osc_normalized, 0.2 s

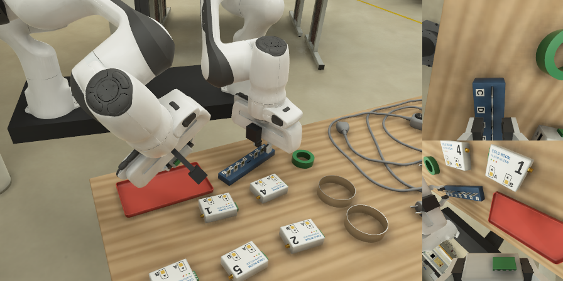R 674 1 147, -45 38 -81, 30 -78 -54, 55. L 561 242 47, -3 5 -100, 86 51 0, 20. Camera 1254 -74 610, -78 20 -59, 23 97 1

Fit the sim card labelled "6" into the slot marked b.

[0.000, -0.005, 0.000, 0.000, 0.000, -0.001, -0.12, -0.005, -0.001, -0.043, 0.001, 0.003, -0.001, 1.00]
